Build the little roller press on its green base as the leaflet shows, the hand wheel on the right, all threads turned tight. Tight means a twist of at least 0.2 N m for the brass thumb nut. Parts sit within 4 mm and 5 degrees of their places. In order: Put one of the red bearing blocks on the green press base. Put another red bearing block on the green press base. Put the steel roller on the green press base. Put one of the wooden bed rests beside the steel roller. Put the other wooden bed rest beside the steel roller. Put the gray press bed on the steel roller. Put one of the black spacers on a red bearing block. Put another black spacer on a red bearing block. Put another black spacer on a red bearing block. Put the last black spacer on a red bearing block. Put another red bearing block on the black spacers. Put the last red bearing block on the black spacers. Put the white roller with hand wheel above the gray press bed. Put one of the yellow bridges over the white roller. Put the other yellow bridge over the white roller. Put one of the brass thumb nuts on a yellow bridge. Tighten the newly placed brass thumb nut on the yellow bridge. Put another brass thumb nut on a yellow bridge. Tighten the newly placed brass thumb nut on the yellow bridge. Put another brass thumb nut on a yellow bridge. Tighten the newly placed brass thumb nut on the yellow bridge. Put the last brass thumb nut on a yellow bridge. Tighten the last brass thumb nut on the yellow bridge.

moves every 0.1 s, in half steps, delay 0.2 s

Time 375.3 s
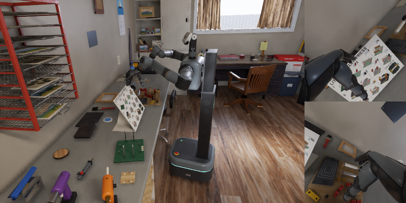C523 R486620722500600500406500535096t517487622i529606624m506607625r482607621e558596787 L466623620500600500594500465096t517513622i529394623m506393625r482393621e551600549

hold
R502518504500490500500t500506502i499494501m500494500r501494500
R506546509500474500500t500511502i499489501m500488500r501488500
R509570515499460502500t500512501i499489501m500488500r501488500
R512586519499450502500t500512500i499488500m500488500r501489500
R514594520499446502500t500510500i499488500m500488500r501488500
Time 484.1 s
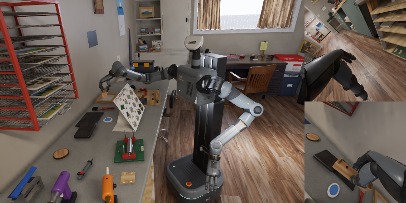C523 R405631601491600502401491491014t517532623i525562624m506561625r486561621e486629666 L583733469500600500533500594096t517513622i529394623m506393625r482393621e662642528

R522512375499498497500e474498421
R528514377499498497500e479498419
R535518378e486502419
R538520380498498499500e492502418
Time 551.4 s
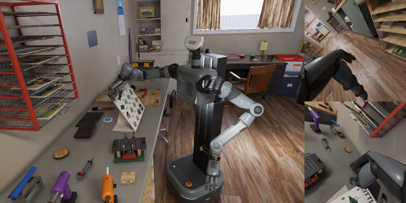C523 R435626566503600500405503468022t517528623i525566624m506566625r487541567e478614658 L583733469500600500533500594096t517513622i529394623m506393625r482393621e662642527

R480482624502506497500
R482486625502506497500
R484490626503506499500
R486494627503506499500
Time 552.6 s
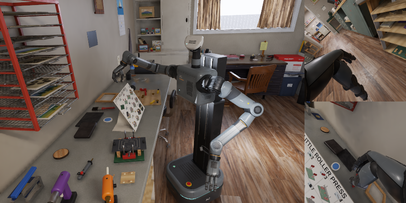C523 R429622652505600501402505481022t517528623i525566624m506566625r487541567e516618700 L583733469500600500533500594096t517513622i529394623m506393625r482393621e662642528

R509526623502508501500
R512530622502508501500
R517534623503508499500
R519538619503508499500
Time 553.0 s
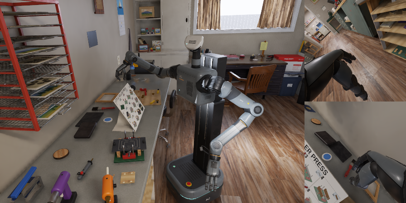C523 R431626676504600501401504485022t517528623i525566624m506566625r487541567e526628701 L583733469500600500533500594096t517513622i529394623m506393625r482393621e662642528

R521540619500506500500
R525544616500506500500
R529546614502508501500
R533548611502508501500
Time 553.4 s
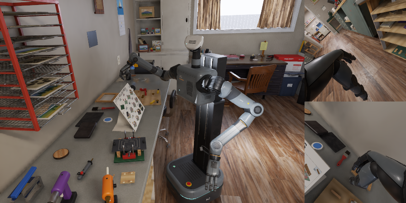C523 R436634702504600500401504490022t517528623i525566624m506566625r487541567e534634702 L583733469500600500533500594096t517513622i529394623m506393625r482393621e662642528

R537550609501508503500
R538552607501508503500
R541556605502506501500
R543558602502506501500
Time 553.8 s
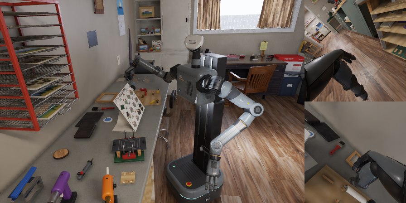C523 R444645727502600500400502496022t517528623i525566624m506566625r487541567e541638701 L583733469500600500533500594096t517513622i529394623m506393625r482393621e662642528

R548560597501508503500
R552562595500508500500
R554564592500506500500
R556566588502506501500
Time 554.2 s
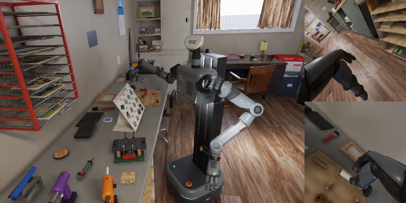C523 R456660752501600500400501502022t517528623i525566624m506566625r487541567e545639701 L583733469500600500533500594096t517513622i529394623m506393625r482393621e662642528

R561570584502506501500
R562568578502506501500
R556564565
R548556553502502501500
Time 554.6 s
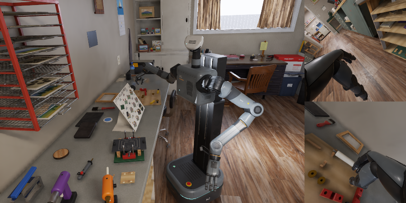C523 R467673768500600499400500505022t517528623i525566624m506566625r487541567e546638702 L583733469500600500533500594096t517513622i529394623m506393625r482393621e662642528

R537548539
R527540526
R513522513
R503506502
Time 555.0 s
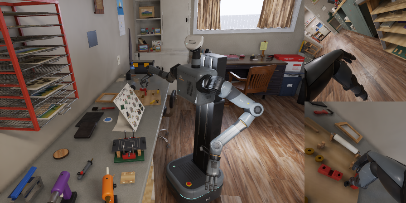C523 R477686779499600500400499507022t517528623i525566624m506566625r487541567e544636703 L583733469500600500533500594096t517513622i529394623m506393625r482393621e662642528

hold
hold
R502524501t500497500i500503500m500503500
R506548501498500499500t500496500i500504500
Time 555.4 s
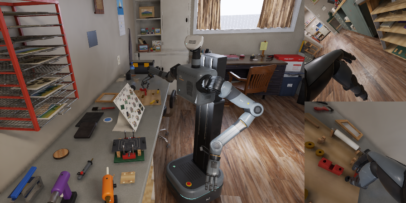C523 R478687779499600500400499507022t517528623i525566624m506566625r487541567e544636702 L583733469500600500533500594096t517513622i529394623m506393625r482393621e662642528

R504550500m500503500
R500538500
R500520500
hold
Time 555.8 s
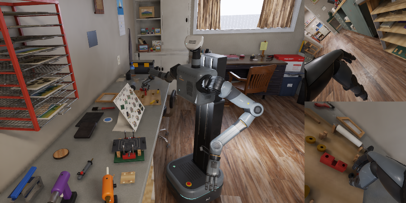C523 R479696779499600499400499507028t517524623i526570624m506569625r487541567e540636702 L583733469500600500533500594096t517513622i529394623m506393625r482393621e662642528

R501498498501500498500
hold
hold
R500500500500502500500t500504500i500498500m500497500
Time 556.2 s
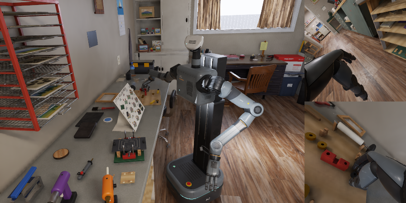C523 R479697779500600500400500507029t517524623i526570624m506570625r487541567e540637702 L583733469500600500533500594096t517513622i529394623m506393625r482393621e662642528

Rt500506500i500496500m500495500
R500500500m500495500
R500500500500498500500t500504500i500496500m500495500
Rt500504500i500496500m500495500
